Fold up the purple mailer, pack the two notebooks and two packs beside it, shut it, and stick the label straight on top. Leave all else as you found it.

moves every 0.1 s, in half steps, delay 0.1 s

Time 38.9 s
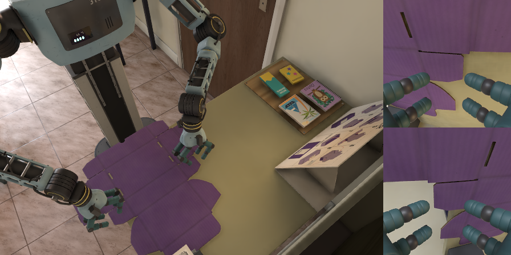C556 R426728320540591489573476564038t519473612i519527612m481527612r481473612e340642348 L490728367499591458583524550038t519527611i519473612m481473612r481527612e507668465

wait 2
L500500503
R502498504
hold
L500498503
hold
L500498503
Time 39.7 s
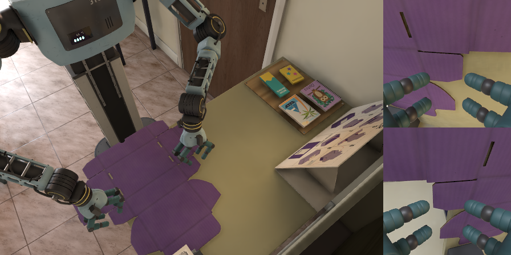C556 R427728321540591489573476564038t519473612i519527612m481527612r481473612e340642348 L490728368499591458583524550038t519527611i519473612m481473612r481527612e507668465

hold
R499500502503500500500 L498498503t500507506i500493506m500493506r500507506
R495506496521496495500 L481496506504498498500t500515516i500480519m500480519r500520519
R493510492541494491500 L462496507511498495500t500530518i500469518m500469518r500531518
R493514490557492487500 L448494507513496492500t500524513i500477513m500477513r500524513
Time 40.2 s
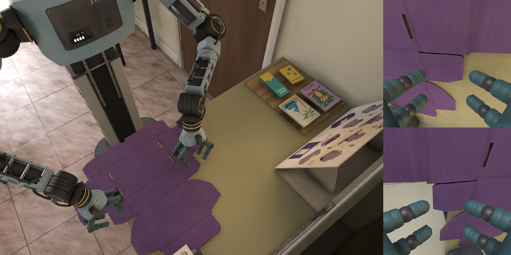C556 R426729321541591495572472564038t519473612i519527612m481527612r481473612e340642348 L489728368500591459583523551060t519538623i519461624m481461624r481539623e507668465

R494514491561492485500 L443492508515496493500i500484504m500484504r500515504
R499512494556494484500 L440492508515496493500t500507501i500492501m500492501r500508501
R500512497545494486500 L440492511516496492500
R500512500533496489500 L442492512516494492500i500498500m500498500
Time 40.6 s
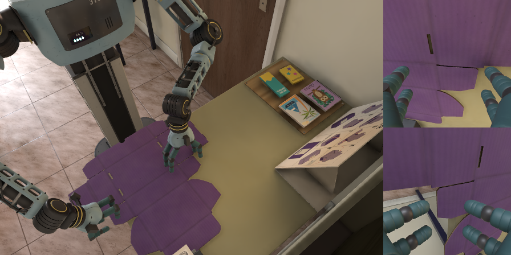C556 R425731319546585525567448553038t519473612i519527612m481527612r481473612e346647348 L480727369504594467583515554103t519559631i519440631m481440631r481560631e504669460

R500514503523496492500 L440492511516494492500
R500516503 L440492511516496492500
R500516503507500498500 L440492511516496492500
R502516504503500500500 L446498510513496492500
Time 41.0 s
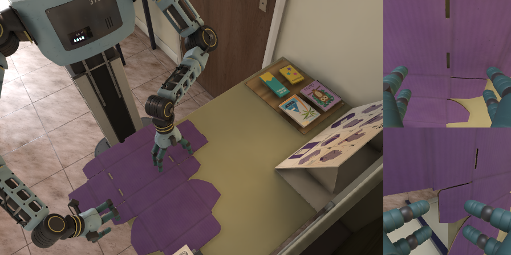C556 R425734319549579536563439547038t519473612i519527612m481527612r481473612e352652348 L471726371510596475582506557106t519561631i519439631m481439631r481561631e499671454

R502516504 L452502507512496494500
R505514506 L466510505
R505512506 L482516504
R509510509 L492522504
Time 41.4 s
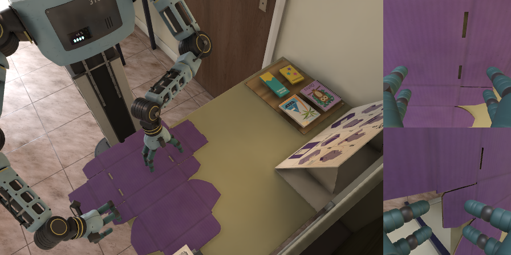C556 R426737320550579537563438547038t519473612i519527612m481527612r481473612e355654349 L464727372514597482581500559106t519561631i519439631m481439631r481561631e494672449

R512506511 L496522505
R513502512 L499520504500500500500
R513500512 L499518504
R513498512 L497514508
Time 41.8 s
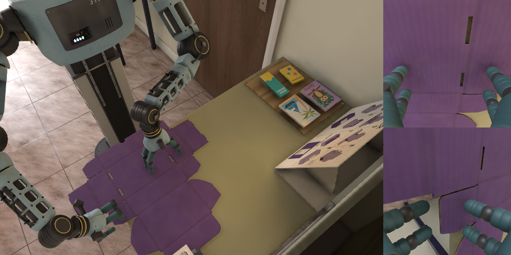C556 R427738321549579537563438547038t519473612i519527612m481527612r481473612e356654349 L463730372514597482581500559106t519561631i519439631m481439631r481561631e493673449

R513498512 L492510514
R515498513 L487508521
R515498513 L486508522
R515498513 L489514519i500501500
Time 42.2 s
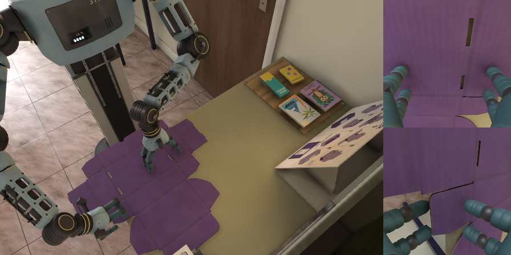C556 R429738322549579537563438547038t519473612i519527612m481527612r481473612e357655349 L462731373514597482581500559107t518561631i519438631m481439631r481561631e493673450

R515494513498500503500 L495520511
R517478515488500516500 L499522509
R521458515478500531500e493444475
R525442520473500537500 Lt502498501
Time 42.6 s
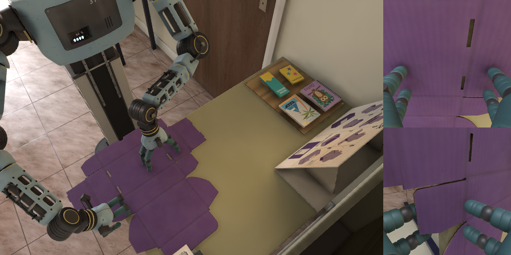C556 R432736324546582535566443549038t519473612i519527612m481527612r481473612e357654349 L461731374513597482580500559108t517562631i519438630m481439631r481561631e493674450

R532434524473500537500 Li500502501
R541440532475500534500
R553450539479500529500
R561466545484500523500 Lt502497501
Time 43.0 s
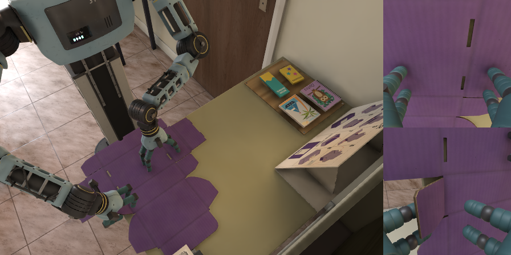C556 R437727328528593522575464556039t519472612i519527612m481527612r481472612e357644345 L461731374513597482580500559108t518562631i519438630m481439631r481561631e492673450

R565482547t500501499 Lt503497501i500502502
R563504549
R560520546 Lt503497501
R552540540499500502500 Lt503497501i500503502
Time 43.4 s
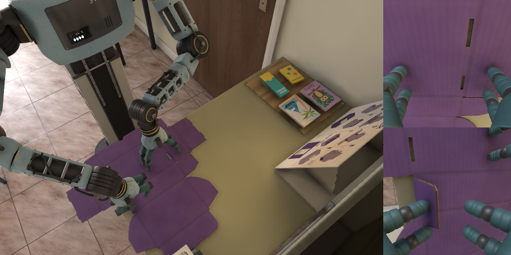C556 R446725335521596516578474557038t519473612i519527612m481527612r481472612e366642344 L461731375513598482581500559108t518562631i519438631m481439631r481561631e492673450

R544550532e554524514
R528542523
R516524512 Lt502496501i500504501
Rt500499501 Lt502496502
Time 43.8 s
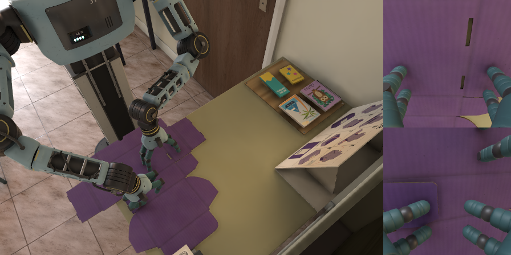C556 R453732340520597516578474557038t519473611i519527612m481527612r481473612e374645346 L461731375513598482581500559108t519562631i519437631m481439631r481561631e493674450

hold
Li500505501
hold
Li500505502
hold
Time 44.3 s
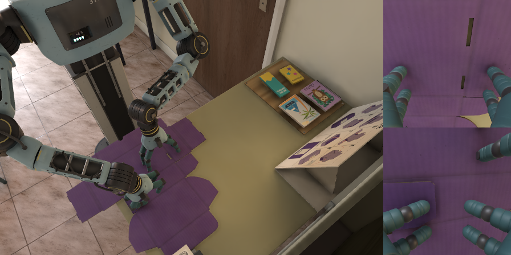C556 R453732340520597516578474557038t519473612i519527612m481527612r481473612e375646346 L461731375513598482581500559108t519562631i519438631m481439631r481561631e492674450

R500502500 Lt502495501
Li500506502
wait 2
R501504498 Lt502495502i500507502
R499500494t500498501
R486478485 Lt502494502
R467454474
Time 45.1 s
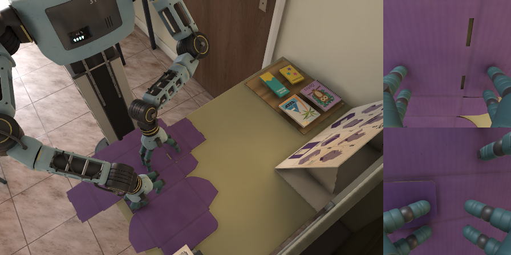C556 R453732339520597516578474557039t519472612i519527612m481527612r481473612e375646346 L461731375513598482581500559108t519562631i519438631m481439631r481561631e492674450

R446446458500500497500 Li500507503
R429452455501502498500 Li500508503
R413460484501510498500t500500499
R405466525501522498500t500501499
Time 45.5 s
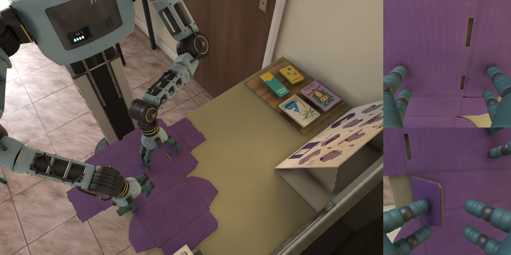C556 R445725333521596516578474557039t519472612i519527612m481527612r481473612e367642344 L461731375513598482581500559108t519562631i519438631m481439631r481561631e493674450

R401472574501538496500e374466507 Li500509503
R404480611501554491500 Lt502493502
R416492632502564484500
R430506640502570477500
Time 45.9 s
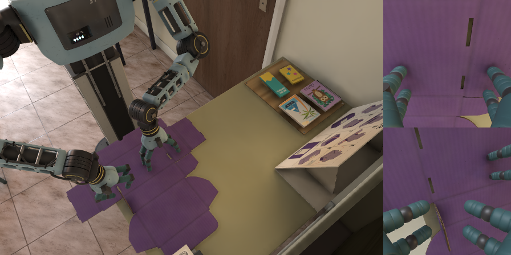C556 R429721344527596509587472539038t519473612i519527612m481527612r481473612e348637344 L461731375513598482581500559108t519562631i519438631m481439631r481561631e493673450

R442514641501572471500 Li500510502
R448518640502572467500
R450518639502572467500
R452518638502572467500
